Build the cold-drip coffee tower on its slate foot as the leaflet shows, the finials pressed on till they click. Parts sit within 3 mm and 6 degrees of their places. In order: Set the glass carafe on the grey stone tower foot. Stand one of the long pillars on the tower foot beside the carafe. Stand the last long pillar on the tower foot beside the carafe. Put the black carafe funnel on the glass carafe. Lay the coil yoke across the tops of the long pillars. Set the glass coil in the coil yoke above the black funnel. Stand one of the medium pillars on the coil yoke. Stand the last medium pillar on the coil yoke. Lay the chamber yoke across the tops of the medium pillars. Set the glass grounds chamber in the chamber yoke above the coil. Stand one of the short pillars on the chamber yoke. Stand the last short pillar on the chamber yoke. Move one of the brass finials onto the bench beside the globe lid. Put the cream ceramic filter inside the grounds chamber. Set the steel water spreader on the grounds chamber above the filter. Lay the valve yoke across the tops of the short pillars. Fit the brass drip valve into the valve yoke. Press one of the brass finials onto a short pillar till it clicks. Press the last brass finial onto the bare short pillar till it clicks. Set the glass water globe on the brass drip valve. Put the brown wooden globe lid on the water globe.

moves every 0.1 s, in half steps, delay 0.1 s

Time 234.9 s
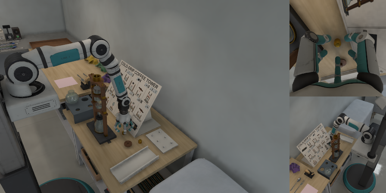C532 R476739516500600500575500434066t500459646i539487646m524533646r476533646l461487646e444582494

R498524496t500509500i491503500m494492500r506492500l509503500
R498532496501498502500t500511500i489504500m493491500r507491500l510504500
R499528498t500511500i489504500m493491500r507490500l511504500
R499518498500500500500t500511500i489504500m493490500r507490500l511504500
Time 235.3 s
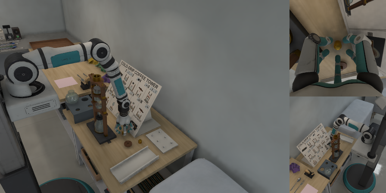C532 R476744516500600500575500434049t500468646i532490646m519527647r481526647l469490646e444587494

R499506498t500511500i489503500m493490500r507490500l511503500
Rt500511500i489503500m493491500r506491500l511503500
Rt500505498i492502496m495493496r505493496l508503496
Rt500512493i482506489m489484488r511484488l518506489
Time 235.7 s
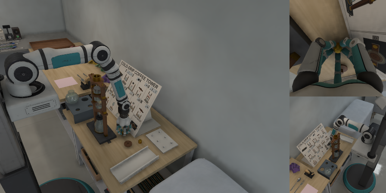C532 R476747516500600500575500434023t500480647i520493647m512516647r489516647l481494647e444590494

Rt500520486i473509479m483476478r518476478l527509479
Rt500521486i472510479m482475478r518475478l528509479
Rm483476479
hold
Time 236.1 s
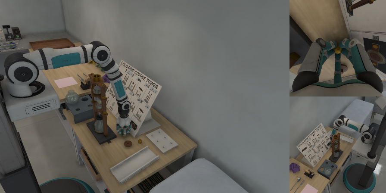C532 R476747516500600500575500434019t500482645i517494645m510514645r490514645l483495645e444590494

hold
Ri473509481
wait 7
R499496498
R499486498
R499472498
R499446498
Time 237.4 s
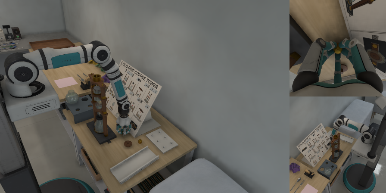C532 R476746516500600500575500434019t500482645i517494645m510514645r490514645l483495645e444589494

R500420500
R500402500
R499394498
R499390498
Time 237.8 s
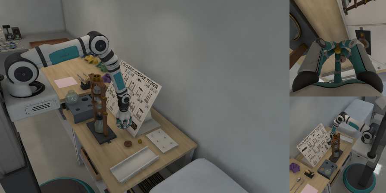C532 R476731516500600500575500434019t500482645i517494645m510514645r490514645l483495645e442574493

R499390498
R499390503
R495392509l527508481
R489394515
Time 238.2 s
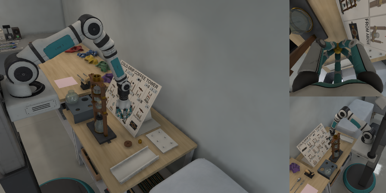C532 R476708516500600500575500434019t500482645i517494645m510514645r490514645l483495645e436555489

R486396523
R482398534
R475404543
R471412554
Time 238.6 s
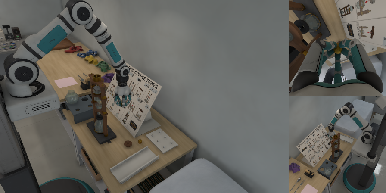C532 R473685521500600500575500434019t500482645i517494645m510514645r490514645l483495645e426539486

R465420561500498500500
R460426565
R453428563501498502500
R447426555501498502500
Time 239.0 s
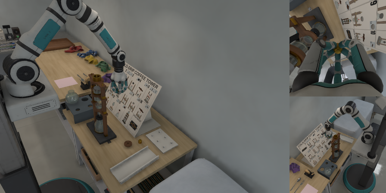C532 R465668534501600500576499435019t500482645i517494645m510514645r490514645l483495645e415530486

R440424543
R430424525500498500500
R423424509
R421426492501498502500
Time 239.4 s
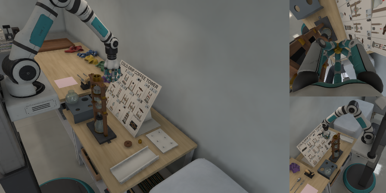C532 R452652544501600500577500436019t500482645i517494645m510514645r490514645l483495645e403523484

R420428482t500521486
R419432473
R420436471500498500500
R425454471
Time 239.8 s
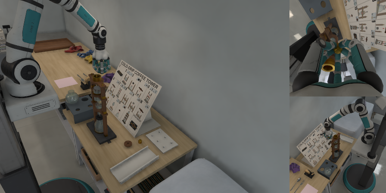C532 R435637541500600500577500436019t500482645i517494645m510514645r490514645l484495645e390513473

R434476474
R460502482499500503500
R485518491
R498516496
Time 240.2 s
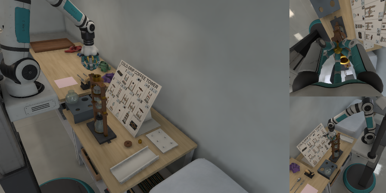C532 R422632536501600500578500437019t500482645i517494645m510514645r490514645l484495645e382509464

hold
R501498497
hold
hold
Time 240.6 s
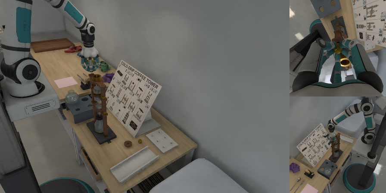C532 R422634536500600500578500437019t500482645i517494645m510514645r490514645l484495645e383509465

hold
R500504496
R500512496
R500516496
R500516496
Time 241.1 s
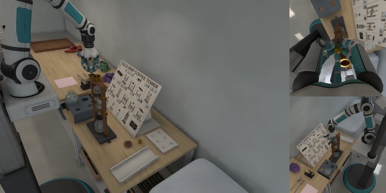C532 R422635536500600500578500437019t500482645i517494645m510514645r490514645l484495645e383510466

R498514496502500499500
R498512496
hold
Rl526507482
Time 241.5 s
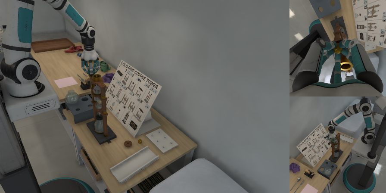C532 R422639536500600501578500437019t500482645i517494645m510514645r490514645l484495645e384510468

hold
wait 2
R501508497
R501518497
R498526496
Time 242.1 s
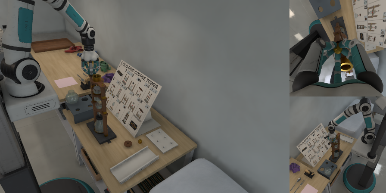C532 R422640536500600501578500437019t500482645i517494645m510514645r490514645l484494645e384510468

R498534494t500520488i472509480l527509480
R498532494
hold
R498520496
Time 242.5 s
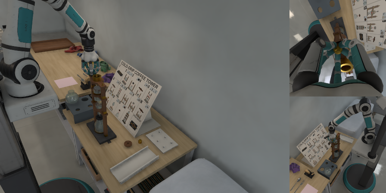C532 R422640536501600502578500437019t500482645i517494644m510514645r490514644l484495644e385511469

R498508496
R500496496
R500486496
R498486496
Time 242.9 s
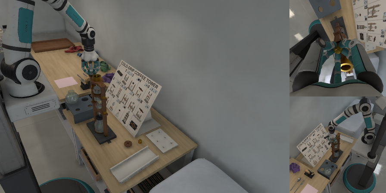C532 R422640536500600501578500437019t500482645i517494645m511514645r490514645l484494644e384511468

hold
hold
hold
R501500497
R501504497
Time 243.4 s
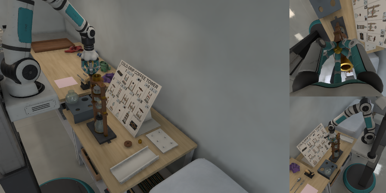C532 R422639536500600501578500437019t500482645i517494645m511514645r490514645l484495644e384510467

hold
hold
R498498496
hold
Rt500516491i478508486m486481486r514481485l522507486
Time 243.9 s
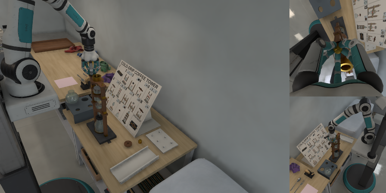C532 R422640536500600501578500437019t500482645i517494645m511514645r490514645l484495644e384510468

Rt500505497i492503496m495493496r505493496l508503496
Rt500499500i500499500m500500499r500500501l499500500
Ri501500500m500500499r499500500
Rm500500499r500500499
Rt500500499i500500499m500500499r500500499l500500499
Rt500497499i502499499m501502499r499502499l498499499
Rt500492500i507498500m505506500r495507500l493498500
Rt500488501i512497501m507510501r491512500l488496501
